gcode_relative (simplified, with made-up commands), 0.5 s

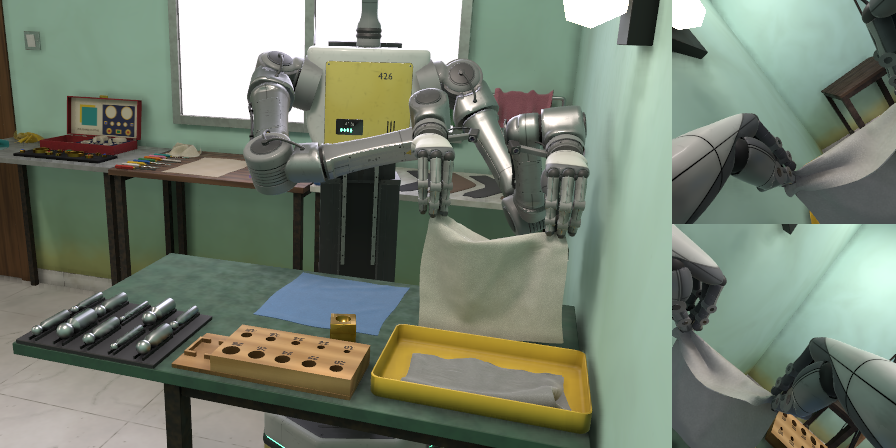R 700 89 1022, 40 -5 -91, 91 -10 41, 0, tips 16 36 136, 25 51 135, 6 54 137, -11 51 132. L 761 271 1009, 40 -10 -91, -89 21 -41, 0, tips 17 -41 136, 25 -54 135, 6 -52 136, -11 -51 131. Base. Camera 1780 -116 1303, -96 3 -28, 2 100 2

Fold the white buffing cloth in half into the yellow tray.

T1 G91 G1 X40.4 Y-7.9 Z17.8 A-0.5 B-3.9 C-0.1 S0.0
T2 G91 G1 X39.5 Y-6.5 Z15.3 A-0.9 B-3.9 C0.0 S0.0
